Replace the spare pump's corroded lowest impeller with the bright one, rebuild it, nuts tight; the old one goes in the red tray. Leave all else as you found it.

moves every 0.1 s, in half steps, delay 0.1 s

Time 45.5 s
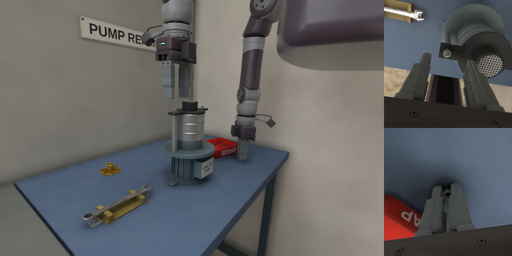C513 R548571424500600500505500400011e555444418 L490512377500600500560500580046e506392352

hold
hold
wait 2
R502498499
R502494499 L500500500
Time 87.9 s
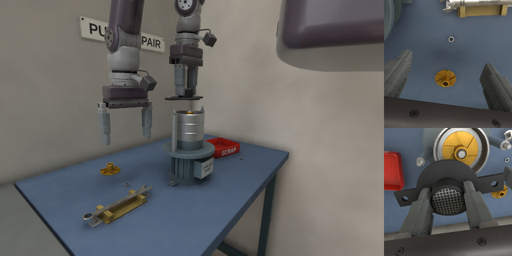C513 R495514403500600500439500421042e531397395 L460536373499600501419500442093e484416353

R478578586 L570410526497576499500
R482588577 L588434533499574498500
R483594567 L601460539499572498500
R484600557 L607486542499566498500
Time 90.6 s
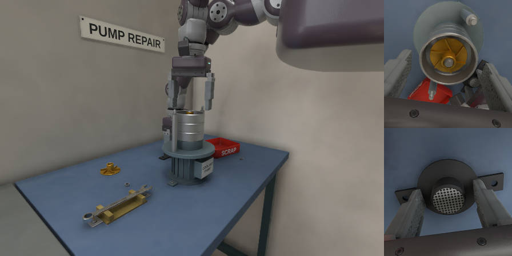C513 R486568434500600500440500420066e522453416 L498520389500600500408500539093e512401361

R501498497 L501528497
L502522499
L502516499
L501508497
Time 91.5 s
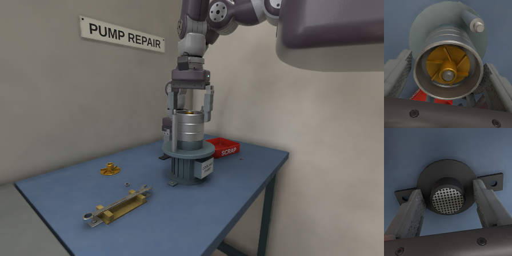C513 R486568434500600500440500420066e521453416 L498528389500600500408500539093e510406364

hold
hold
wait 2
R502498499501500502528 L501482497
R502494499 L501464497
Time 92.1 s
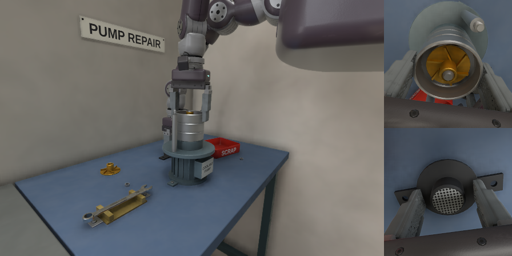C513 R486568434500600500440500420066e521453416 L498528389500600500408500539082e510406364

R502476499 L501444497
R502454496500498500500 L501432495500498500500
R503422494502488499500 L502434483
R505398488501472497500 L501446469500496500500
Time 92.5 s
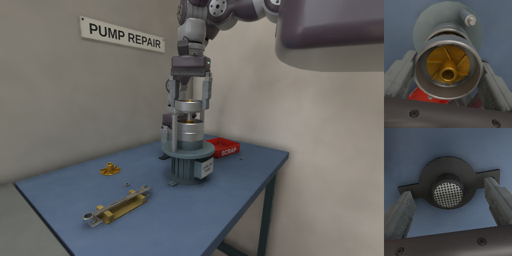C513 R486564434499600500440500420094e521448416 L498518389500600500408500538082e512399360

R508386474499456498500 L500464452500496500500
R513386458499444498500 L498482436500494500500
R517392442499434498500 L497506423500492500500
R521400428501428497500 L496526417500492500500
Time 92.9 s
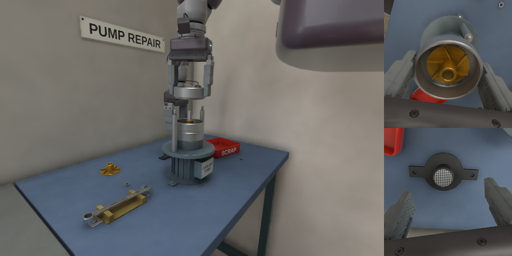C513 R487541429499600501466500406094e523425413 L498510379500600500406500535082e513391352

R526412416501426497500 L497546419500490500500
R530426404499426498500 L498562425498488501500
R532446394499430498500 L497574435498488501500
R533466393499436498500e509472460 L499580445498488501500e477576488
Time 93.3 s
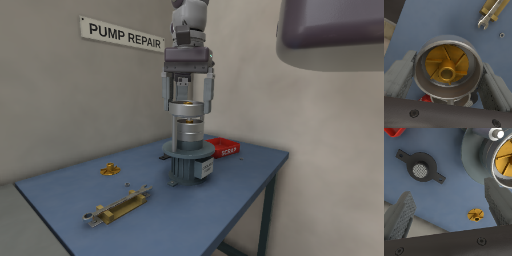C513 R492522412499600501519501402094e528405401 L497520362500600500404500528082e506395350

R530492404498450497500 L502586455500488500500
R525514423499464498500 L502588464501490502500
R516532452500474500500 L502590471501490502500
R510538473499482498500 L501592478498490501500
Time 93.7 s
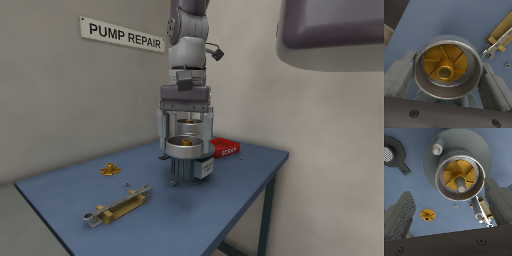C513 R498520392500600501554501416094e529399388 L496540353500600500402500520082e502414346

R504524491 L500590488498492501500
R503508498498498501500 L501582495501494502500
L502562496501496502500
L505544497
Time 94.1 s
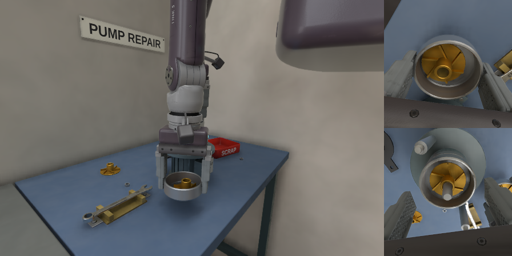C513 R499525389500600500561500421094e526403387 L496560350500600500401500514082e503434343

L503524498
L502510499
L503504501500498500500
L503502501
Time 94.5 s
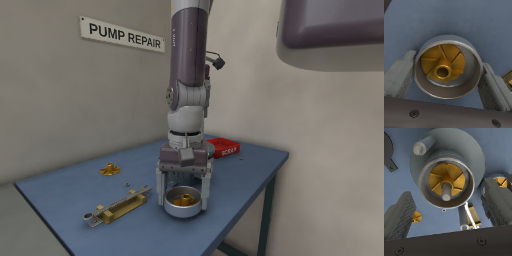C513 R499525389500600500561500421094e526403387 L496568349500600500401500513082e504441342

L502502499
L502502499
R502498499
hold
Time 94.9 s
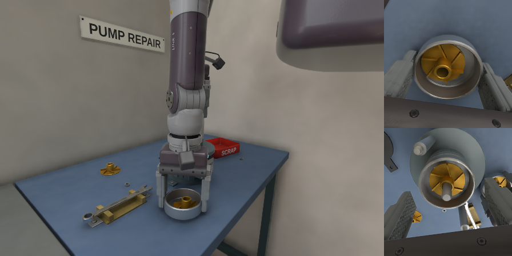C513 R499525389500600500561500421094e526403387 L496569349500600500401500512082e503443342

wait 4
R503498501
hold
hold
hold
L502496499500500500500
hold
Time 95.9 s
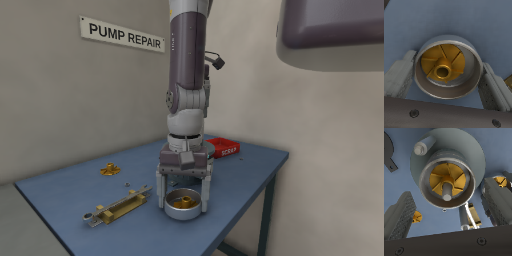C513 R499525389500600500561500421094e526403387 L496569349500600500401500512082e503443343

hold
hold
hold
R504504502 L503498501500500500512
R506510503
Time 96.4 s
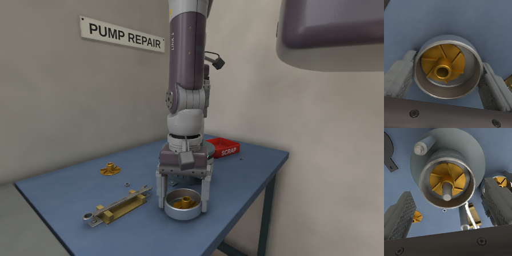C513 R499525389500600500561500421094e526403387 L496569349500600500401500512083e503442343

R504518502
R503522501
R502526499
R502528499
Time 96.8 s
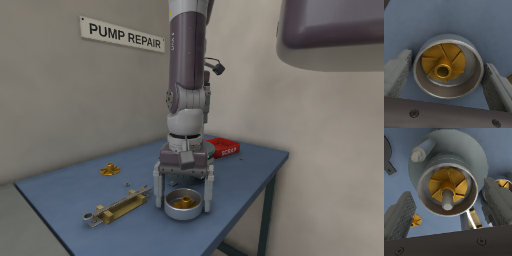C513 R500529389500600500561500421094e524406387 L496569349500600500401500512094e503442343

R502524499
R503516501
R502508499
R502502499
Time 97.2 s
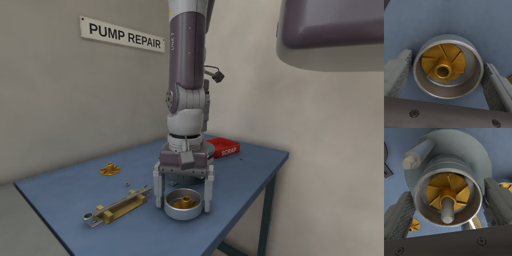C513 R499534389500600500561500421094e522410387 L496569349500600500401500512094e503442343

hold
hold
R503498501500500500475
hold
hold
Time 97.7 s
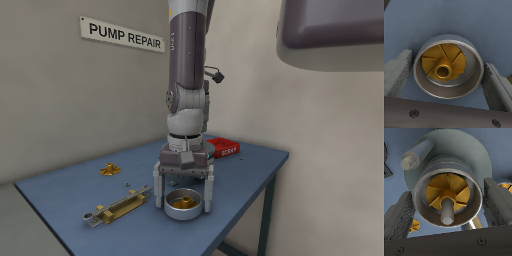C513 R499534389500600500561500421082e522411387 L497569349500600500401500512094e503442343

hold
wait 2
R502484499
R502466499
R502440499
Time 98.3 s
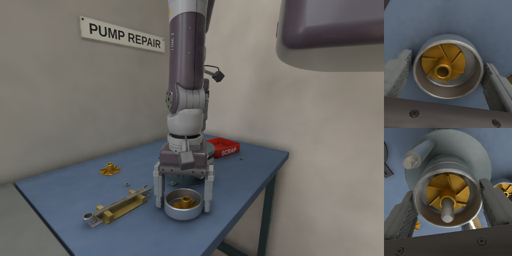C513 R499533389500600500561500421082e522410387 L496569349500600500401500512094e503442343

R502424499 L502496499
R507418500 L502480499
R512424505 L502458499501500502500
R524438509 L503430501501502502500
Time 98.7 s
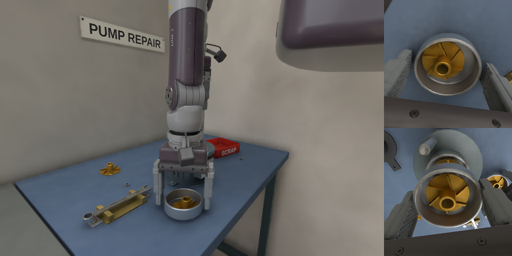C513 R500518390500600500561500421082e529399387 L496566349500600500401500512094e503441343

R538454515 L503408501
R556472521 L502392508500504500500
R566490527 L503388517499508498500
R571510531 L505392532497512499500
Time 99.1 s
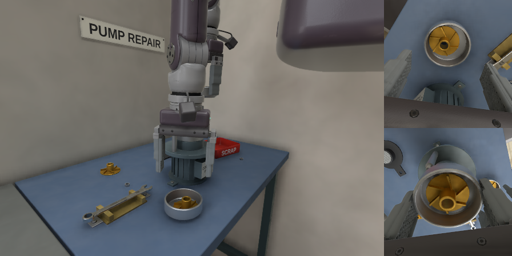C513 R509510393500600500561500421082e537390389 L496546350499600501401499515094e504423342

R572528530e503498514 L504398544497512499500e499400542
R568542526e489522534 L506410554499512498500e499414547
R559552522e489516520 L507426561499512498500e515434530
R553562520e470554540 L508440574502514499500e531456514
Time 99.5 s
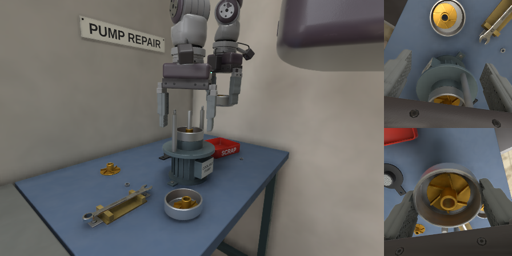C513 R523518400500600500561500421082e538391395 L497525360499600500403499523094e504401350

R547572517e460570543 L509452585502514499500e536476514
R540582514e458584543 L510470589499512498500e523496528
R535588512e461596536 L507498584499510498500
R527590510 L505524569502508499500
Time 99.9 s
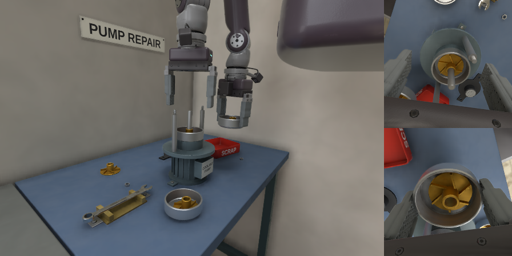C513 R533536403500600500561500421082e530406404 L498517378500600500405500533094e511395354

R519592505 L505548553502508499500
R514590501 L504558535
R509584499 L503556517503504501500
R503570498 L502540503
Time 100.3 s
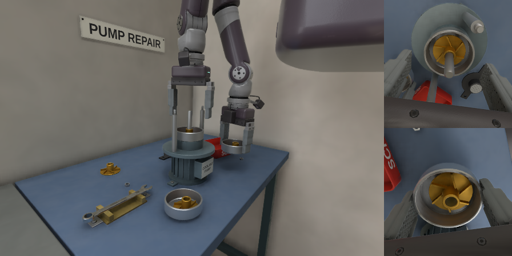C513 R536556405500600500561500421082e524428410 L498527389500600499407500537094e510405363

R502552496
R502532496 L501502497
R502514499 L501498497500500500500
R500504500
